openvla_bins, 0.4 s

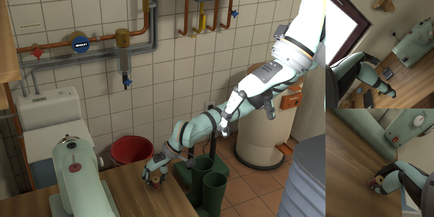R -24 242 1131, -1 84 55, -98 10 -17, 19, tips 13 23 104, 20 54 106, 5 54 105. L 148 22 597, 0 84 55, 92 -22 34, 81, tips 13 10 103, 18 -89 104, 3 -89 105. Camera 849, 1 -84 -55

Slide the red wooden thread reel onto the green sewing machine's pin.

129 105 112 128 128 128 11 128 125 129 128 129 128 128 128 128 128 128 128 128 128 128 255 128 128 128 128 128 128 128 128 128
